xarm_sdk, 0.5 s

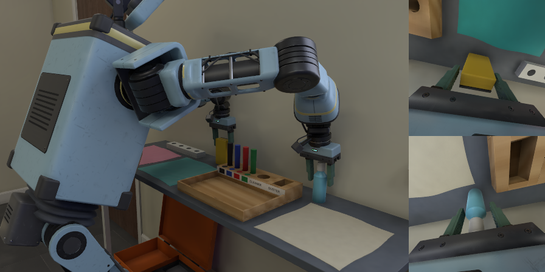R 534 -428 72, 18 0 -98, 0 100 0, 57. L 557 38 86, 9 0 -100, -1 100 0, 76. Base. Camera -399 -989 452, 62 75 -23, 77 -64 0
right.set_servo_cartesian([534.5, -427.6, 72.1, -179.9, 10.2, -179.8])
right.set_gripper_position(437)
left.set_servo_cartesian([556.8, 38.0, 86.1, 180.0, 5.2, -179.4])
left.set_gripper_position(587)
base.move(0.0, 0.0, 0.0)

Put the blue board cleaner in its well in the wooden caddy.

right.set_servo_cartesian([534.4, -427.8, 69.0, -179.9, 10.3, -179.9])
right.set_gripper_position(406)
left.set_servo_cartesian([557.1, 38.2, 83.1, 180.0, 5.4, -179.3])
left.set_gripper_position(556)
